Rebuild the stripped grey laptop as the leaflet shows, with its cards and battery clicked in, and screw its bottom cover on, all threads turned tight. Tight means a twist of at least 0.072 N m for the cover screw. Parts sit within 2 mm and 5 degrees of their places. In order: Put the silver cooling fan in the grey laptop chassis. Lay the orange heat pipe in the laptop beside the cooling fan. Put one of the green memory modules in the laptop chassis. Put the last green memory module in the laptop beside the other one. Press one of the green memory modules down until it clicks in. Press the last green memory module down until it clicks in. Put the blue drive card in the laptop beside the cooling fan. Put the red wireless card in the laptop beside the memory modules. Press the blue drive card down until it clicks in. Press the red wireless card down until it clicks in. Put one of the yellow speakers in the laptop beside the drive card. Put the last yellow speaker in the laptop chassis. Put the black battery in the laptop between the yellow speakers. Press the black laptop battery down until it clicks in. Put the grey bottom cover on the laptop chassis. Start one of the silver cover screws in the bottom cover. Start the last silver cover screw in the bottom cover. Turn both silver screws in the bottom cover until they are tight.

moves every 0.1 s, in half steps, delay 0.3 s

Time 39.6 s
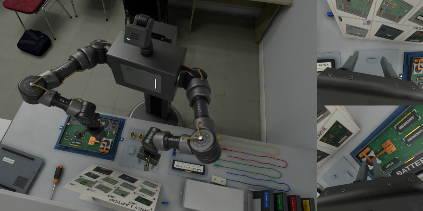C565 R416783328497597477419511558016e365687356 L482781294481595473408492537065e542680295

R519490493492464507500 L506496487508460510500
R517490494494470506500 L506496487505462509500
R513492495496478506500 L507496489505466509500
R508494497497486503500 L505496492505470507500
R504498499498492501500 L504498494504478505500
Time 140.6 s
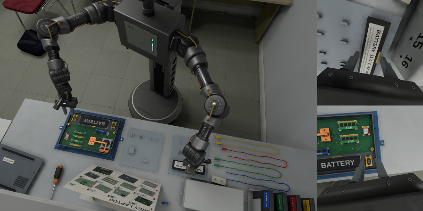C565 R363784370486594469401487507031e357691444 L543803296500600500483500401062e566707347

hold
L500500500500500500487
hold
hold
hold
hold
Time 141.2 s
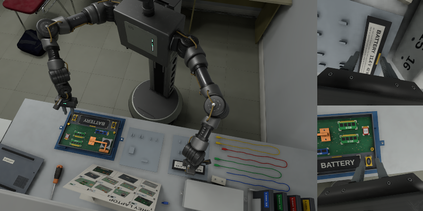C565 R363784370486594469401487507031e357691444 L543804296500600500483500401058e566708347

L501500502500500500493
L501500502500500500504
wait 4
R500486500499498503500 L498484501
R500474500 L497468502
R500470500 L486446508497500502500
R499478503 L477432519495500503500
R499486503 L458428531493500504500
L442434543490500506500
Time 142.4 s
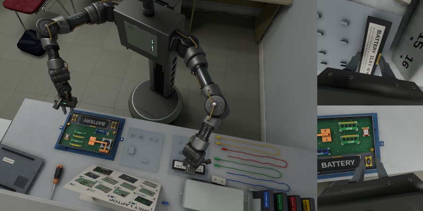C565 R363782370485594468401486506031e357689445 L543802296500600500483500401053e566707347

L428448554488500507500
L420458561486500508500e525476513
L415464564486500508500
R500500500500498500500 L413468565486500508500
L412474566488500507500
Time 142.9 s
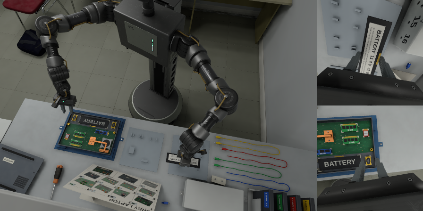C565 R363779370485594468401486506031e357688445 L532787304496600492483492402053e575700351

L412478566488500507500
L413484565490500506500
L418490565491500505500e449488482
L423496562494500506500e437486482
L429498556493502504500
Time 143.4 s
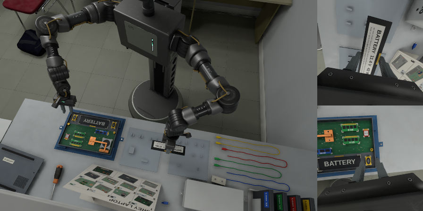C565 R363779370485594468401486505031e357688445 L511780320490598480485479403053e573696351

L440500547495500503500
L446500543495500503500
L458500535
L466500528
L473500521498500501500
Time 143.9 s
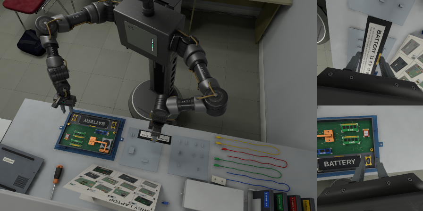C565 R363779370485594468401486505031e357688445 L492779334486596474485472405053e559693346

L482498516
L491498508
L497498502
hold
hold
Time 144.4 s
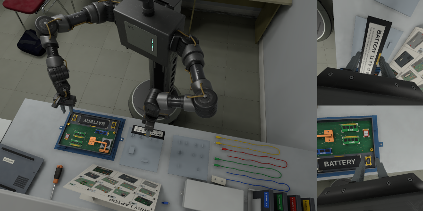C565 R363779370485594468401486505031e357688445 L484779341485595472486470406053e549693345

B501500498
L501498502498500501500 B502500491
B505500481
R498500501 L498498501 B508500471
R497500502 L496498501 B510500462
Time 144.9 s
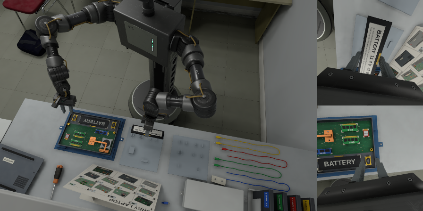C565 R362779370485594468401486506031e357688445 L483779341485595472486470406053e548693344

R495502503 B512499453
L496498501 B514499446
B516499440
R498500501500502500500 B518499434
B520499428
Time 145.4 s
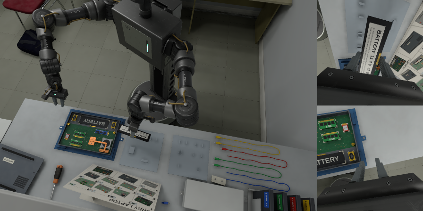C565 R345779385481594471403486519031e350687458 L460779339481595474473470409053e529693335

R499500501 B521499424
L497498503 B521498422
L499498504500502500500 B521498419
B521498419
B522498420
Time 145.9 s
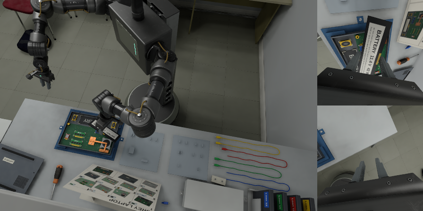C565 R316779419473594477412486544031e341687487 L416779344475595480450470419053e483693323

B521498423
L501498498 B520498425
B519498430
B518499436
B516499442
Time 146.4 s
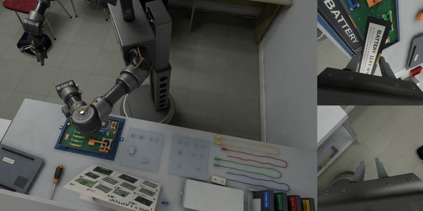C565 R297779466468594486429486569031e341687523 L369779365470595489427470438053e426693324

B514499449
B512499456
R502498498 B509499465
L504498498 B507499474
R502498496 B504499484
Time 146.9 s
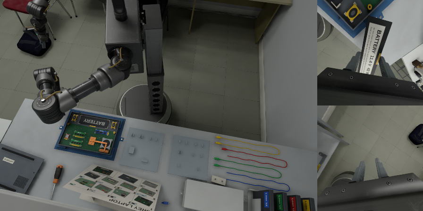C565 R291779503466594493446486583031e348687551 L339779389468595496415470456053e384693337

R500498494500498500500 L504498496500498500500 B502499494
B507499502
B519500511
L496500500 B534500522
B546501531
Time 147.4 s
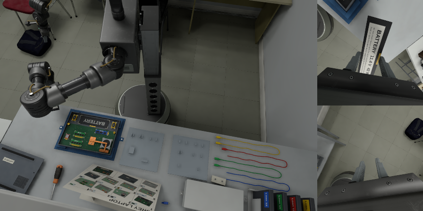C565 R291779514465594495452486586031e352688559 L332779397468595498413470461053e370693344

L490506496 B555501536
R496504496 B559502538
B558502538
B554502536
B545502529
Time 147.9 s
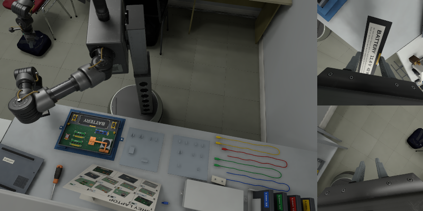C565 R265779498466594492444486582031e326688550 L316779385469595495416470454053e360693337

B535501522
B520501512
R507494506 B507501506
L509492506 B500501506
B499501512
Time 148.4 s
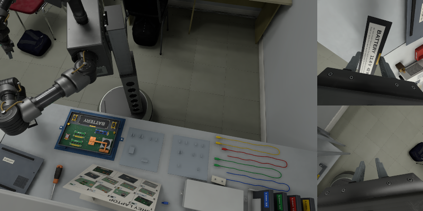C565 R238780475467594489436486575031e291688533 L300780368470595492422470445053e349693324

B500501521
R495504495 L497502495 B501501530
B501501537
R501498496 B500501545
R504496499 L504496499 B500501552
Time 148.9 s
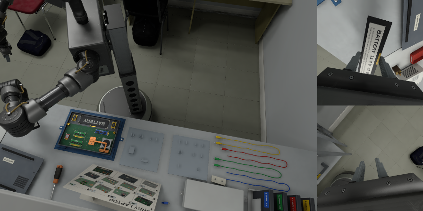C565 R238779467467594487432486572031e286687527 L306779363470595490425470441053e354693321

R504496499 B500501559
B500501564
L501500498 B501501569
R501500498 B501501573
B500501577
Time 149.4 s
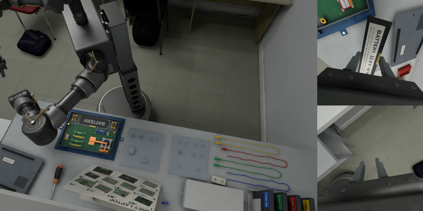C565 R241779433471594481419486557031e276688503 L328779344472595484438470428053e381693313

B500501579
B500501582
B500501583
B500501582
R500498500 B501501582
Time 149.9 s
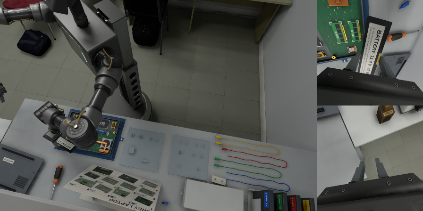C565 R256779385477594473406486532031e270688463 L365779325478595477461470413053e424693310

L501498502 B501501581
B500501578
B499501575
B500501570
B500501566
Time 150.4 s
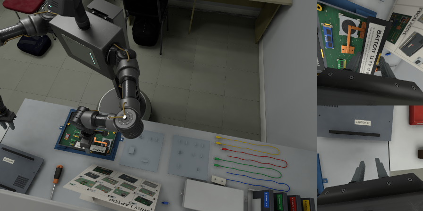C565 R287779340486594468401486501031e277688419 L409779317486595471490470405053e470693321

L498498501 B500501560
B500501555
R499500502 B500501549
B499501541
R496500503 L498498500 B499501533
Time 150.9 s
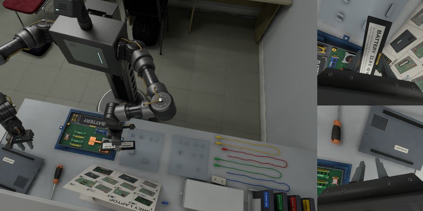C565 R322779313495594465404486476031e293688386 L446779321493595469514470406053e504693341

B500501526
L496498501 B500501518
R496500501 L496498499 B499501509
hold
hold
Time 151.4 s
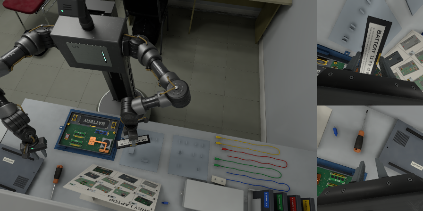C565 R342779303500594465408486464031e305688369 L464779327498595468526470408053e521693356

hold
hold
hold
L485496508500502500500e485486494 B500500500
L464494518502506500500e466472486
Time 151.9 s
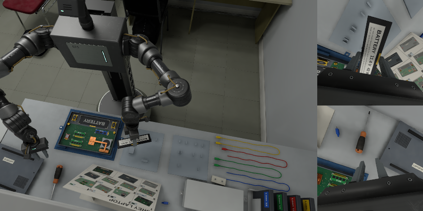C565 R343779303500594465408486463031e306688368 L465779327498595468527470409053e522693358

L439490531504512500500e449466478
L422490539506514499500e436474471
L409490547508516501500e422480469
L401492552508518501500e410484468
L396494555510520499500e400484470
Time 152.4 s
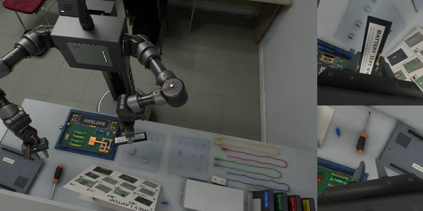C565 R343779302500594465408486463031e306688368 L457778331496595470522471407053e517689355

L396498555514520496500e394490472
L396506557520520496500e392498477
L398512556522520495500
L402518556523520493500
L404522556525520491500
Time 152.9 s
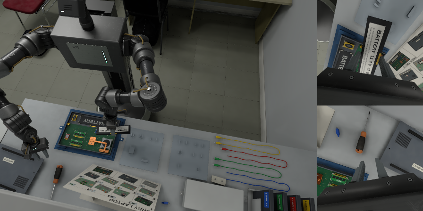C565 R343779302500594465408486463031e306688368 L432777344494598480507480402053e493685348

L408526553525518491500
L415528550523516491500
L431534542519514494500
L445538533514512496500
L463542525510508499500e452530506
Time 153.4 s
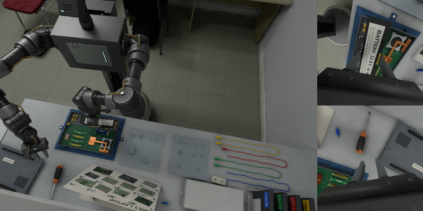C565 R343779302500594465408486463031e306688368 L408782357499600501490501401053e466689344

L474540517506506501500
L483534510
L489528505
L495522505500500500500
L498516502
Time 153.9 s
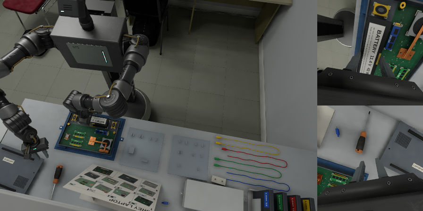C565 R343779302500594465408486463031e306688368 L397792364502599511482512402053e451698346

L500508500
hold
hold
hold
hold
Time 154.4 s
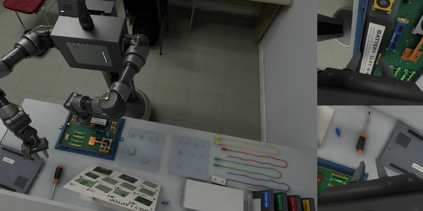C565 R343779302500594465408486463031e306688368 L396797365502599511482512402053e449702346

L500500500
L500506500
L500508502
L500510502
L498508500
L498510500502500500500
L498508500
L500506502
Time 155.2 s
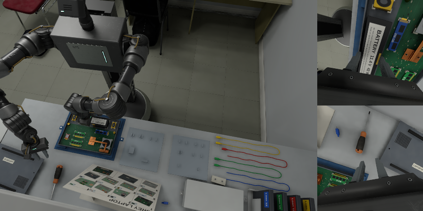C565 R343779302500594465408486463031e306688368 L396799365502599511482512402053e448703346

L500504502
L500506502
L500506500
L500506500
hold
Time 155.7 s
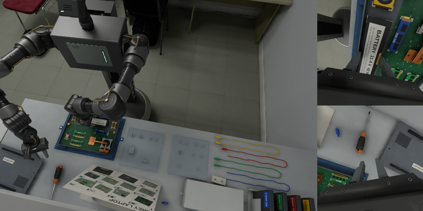C565 R343779302500594465408486463031e306688368 L396801365502599512482512402053e448705346

hold
hold
hold
L502502500500500500510
L502502500500500500506
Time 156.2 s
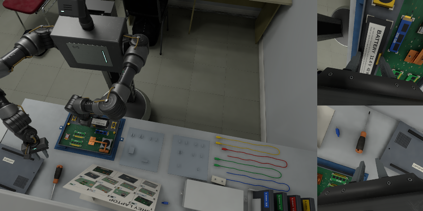C565 R343779302500594465408486463031e306688368 L396802365502599512482512402053e448706346

hold
hold
L500498500
L500492500498500500500
L500488500494500501500
L500492502486500502500
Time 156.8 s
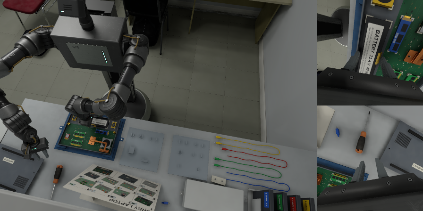C565 R343779302500594465408486463031e306688368 L396802365502599512482512402059e448706346

L500496502484500504500
L500500502486500504500
L500500500490500501500
hold
hold
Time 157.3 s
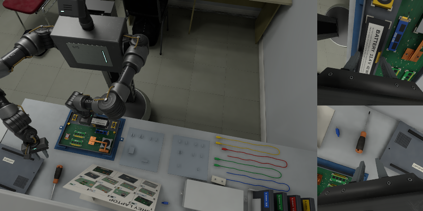C565 R343779303500594465408486463031e306688368 L396800365500600503482503402059e447704346

hold
L502498500500500500460
L502498500500500502460
L500500500500500502460
L500500500500500500466
L500500500
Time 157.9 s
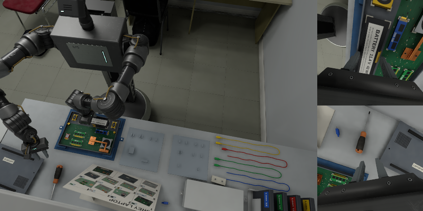C565 R343779302500594465408486463031e306688368 L396801365500600500482500402059e446704346

hold
hold
hold
L500502500
L500508500
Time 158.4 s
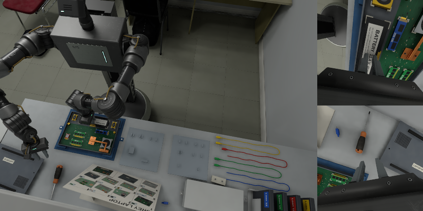C565 R343779302500594465408486463031e306688368 L396800365500600500482500402013e447704346

L500510500
L500510502
L500510502
L500514502
L500518500
L500522502
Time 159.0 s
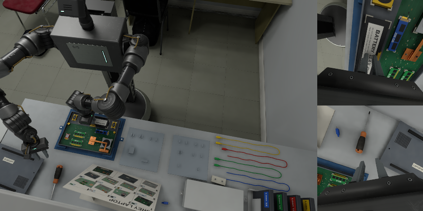C565 R343779303500594465408486463031e306688368 L396802365500600500482500402013e447705346

L500526502
L500530502
L500532502
L500534502
hold
hold
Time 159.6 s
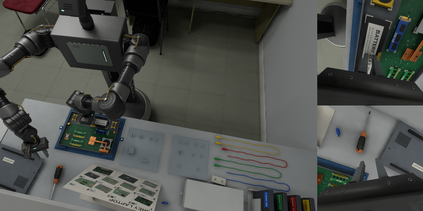C565 R343779303500594465408486463031e306688368 L396802365500600500482500402012e446705346

R482500498502492502492 L500520502
R462500501507484505500 L500506502
R440498505509476509500 L500492500500504500500e496484502
R429496510511470511500 L500478500496510500500e496472502
R423494513511466511500 L500470500494520503500
R423498515513464510500e468504516 L500474500492526503500
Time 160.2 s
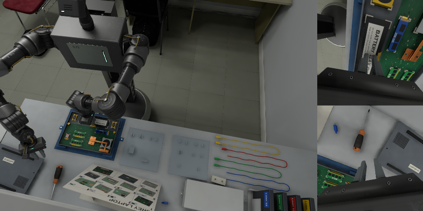C565 R339779303500594467411485456023e304687369 L396802365500600500482500402013e446705346

R423504513513464510500e467516514 L500480498490532503500
R425512513515464508500e473524509 L500482496488536503500
R425514511517464506500e483520506 L498482496488538503500
R427518513517464506500e490522501 L498482498488536503500
R429520514517466506500e499524494 L500482498488536503500
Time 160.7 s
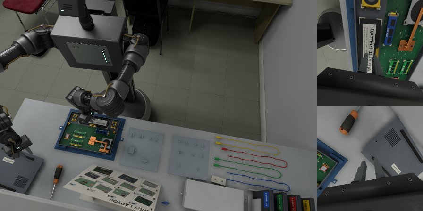C565 R320779306500597477430484431023e297687373 L396796365497600494462494408013e446699347

R433524514517466504500e505532489 L500484498488538503500
R435532512517468504500e509540487 L498484496488538503500
R441538509514472502500e514544484 L498482498488538503500
R453542508512478503500e516540484 L498482498488536503500
R463544508508482501500 L498482498488536503500
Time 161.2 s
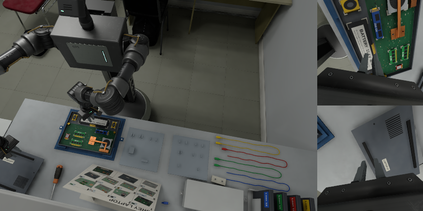C565 R302784309500600492454493412023e294693373 L395792364491599486435484426013e447694347

R476540505506488501500 L498482498488536503500
R482536504502492502500 L498482500488536503500
R492528501 L498484500490534503500
R496522500 L498486498490530503500
R500510500500500500500 L498488500492522501500
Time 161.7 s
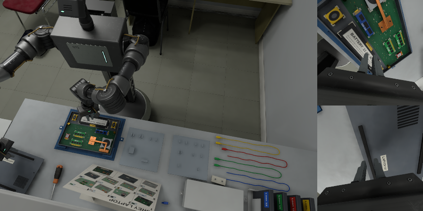C565 R292794311500600500469500405023e298702370 L395787364483597480416475451013e449690347

R500504500 L500492500494516501500
L500496500498510500500
hold
R502500500
hold
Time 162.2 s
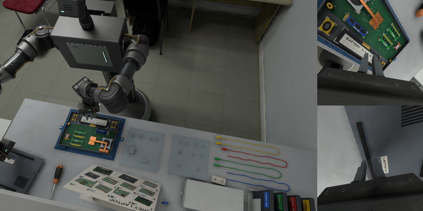C565 R291797311500600500470500405023e298705369 L394784363477595478409471472013e452688347

L500500502
hold
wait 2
R497508506
R493514511
R491520511
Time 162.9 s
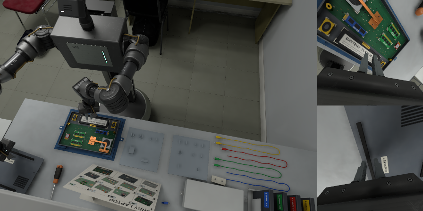C565 R291797311500600500470500405023e298705369 L394784364477595478408471472013e452688347

R495520507
R498520502
R500516500
hold
hold
